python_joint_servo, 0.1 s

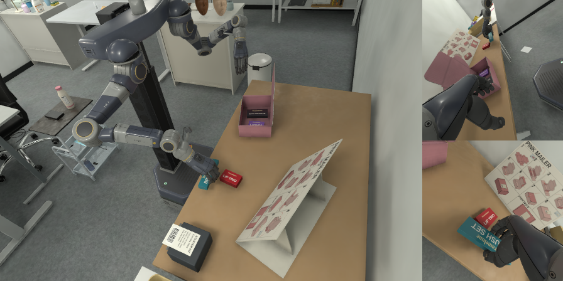R joints 91 69 -111 102 55 -39 16, 441 -353 836, 0 0 -100, 99 14 0, 35, tips 16 22 124, 21 72 125, 4 71 125, -13 71 122, -28 69 109. L joints 89 45 -66 111 85 -104 -55, 342 289 953, 0 0 -100, -35 94 0, 68, tips 15 -5 125, 20 -88 125, 4 -88 125, -12 -88 121, -27 -90 109. Torso joints 589. Base. Camera 819 -859 1694, -38 58 -72, 90 42 -13
right.servo_j([1.588, 1.210, -1.930, 1.785, 0.959, -0.688, 0.274])
right.gripper.move(0.035)
right.move_thumb(0.016, 0.022, 0.124)
right.move_index(0.021, 0.072, 0.125)
right.move_middle(0.004, 0.071, 0.125)
right.move_ring(-0.013, 0.071, 0.122)
right.move_little(-0.028, 0.069, 0.109)
left.servo_j([1.545, 0.785, -1.144, 1.936, 1.479, -1.815, -0.968])
left.gripper.move(0.068)
left.move_thumb(0.015, -0.005, 0.125)
left.move_index(0.020, -0.088, 0.125)
left.move_middle(0.004, -0.088, 0.125)
left.move_ring(-0.012, -0.088, 0.121)
left.move_little(-0.027, -0.090, 0.109)
torso.move(0.589)
base.move(0.000, 0.000, 0.000)

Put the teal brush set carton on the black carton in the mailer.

right.servo_j([1.533, 1.233, -1.853, 1.901, 0.918, -0.816, 0.401])
right.gripper.move(0.020)
right.move_thumb(0.016, 0.036, 0.121)
right.move_index(0.021, 0.065, 0.123)
right.move_middle(0.004, 0.067, 0.124)
right.move_ring(-0.013, 0.068, 0.121)
left.servo_j([1.545, 0.784, -1.144, 1.935, 1.478, -1.815, -0.969])
left.move_little(-0.027, -0.091, 0.109)
